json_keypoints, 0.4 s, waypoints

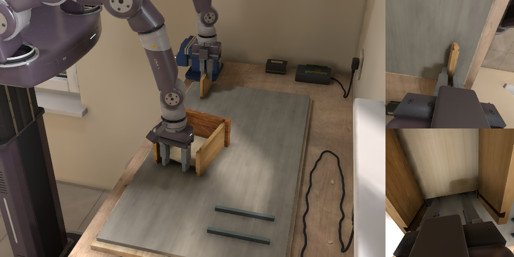R 457 -100 51, 1 0 -100, 98 -20 1, 54. L 425 377 100, 0 0 -100, -100 1 0, 14. Base. Camera 798 -1126 846, -23 81 -53, 96 27 -1
{"right": {"points": [455.9, -99.4, 170.6, 420.8, -92.5, 50.3, 493.0, -107.1, 50.9]}, "left": {"points": [425.2, 377.9, 219.9, 407.9, 377.6, 99.9, 442.1, 377.3, 99.9]}, "base": [0.0, 0.0, 0.000]}

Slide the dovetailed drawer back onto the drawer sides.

{"right": {"points": [455.8, -99.5, 170.8, 420.8, -92.4, 50.5, 492.9, -107.1, 51.2]}, "left": {"points": [425.6, 377.5, 215.4, 415.3, 377.2, 95.4, 435.3, 377.0, 95.4]}}
